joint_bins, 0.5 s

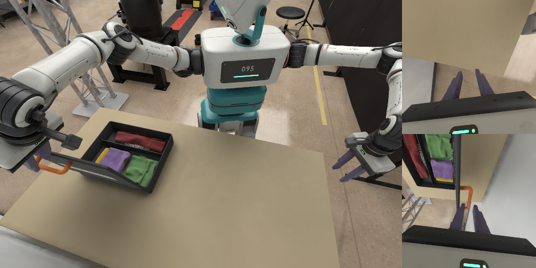R joints -42 144 22 43 -74 98 -85, 481 -630 380, -14 -51 -85, 93 -37 6, 25. L joints 114 49 -117 90 105 -82 -53, 505 303 152, 0 0 -100, -100 -1 0, 40. Torso joints 394. Base. Camera 746 -230 780, -61 4 -79, 10 99 -2

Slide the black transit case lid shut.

114 116 141 102 150 129 108 49 128 128 128 128 128 128 128 80 128 128 128 128
